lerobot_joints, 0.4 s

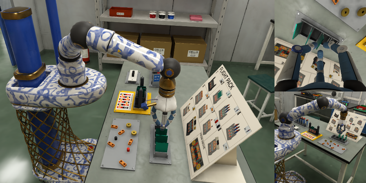R joints -117 -57 -125 74 -47 71 -96, 528 -317 96, 0 0 -100, 3 100 0, 19, tips 0 -17 147, 15 9 147, -15 9 146. Torso joints 527. Base. Camera 440 -977 658, -3 85 -53, 100 6 4
{"j1.pos": -116.6, "j2.pos": -57.2, "j3.pos": -125.1, "j4.pos": 74.2, "j5.pos": -46.8, "j6.pos": 71.4, "j7.pos": -95.5, "grip.pos": 13, "thumb_x.pos": 0.0, "thumb_y.pos": -17.0, "thumb_z.pos": 146.9, "index_x.pos": 15.0, "index_y.pos": 8.9, "index_z.pos": 146.8, "middle_x.pos": -15.0, "middle_y.pos": 8.8, "middle_z.pos": 146.3, "t1.pos": 527.1, "forward.pos": 0.0, "left.pos": 0.0, "turn_left.pos": 0.0}

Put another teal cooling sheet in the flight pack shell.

{"j1.pos": -116.6, "j2.pos": -58.6, "j3.pos": -125.7, "j4.pos": 75.2, "j5.pos": -47.9, "j6.pos": 69.4, "j7.pos": -94.6, "grip.pos": 13, "thumb_x.pos": 0.0, "thumb_y.pos": -16.3, "thumb_z.pos": 146.6, "index_x.pos": 14.8, "index_y.pos": 8.7, "index_z.pos": 146.7, "middle_x.pos": -15.1, "middle_y.pos": 8.8, "middle_z.pos": 146.3, "t1.pos": 527.1, "forward.pos": 0.1, "left.pos": 0.1, "turn_left.pos": 0.0}
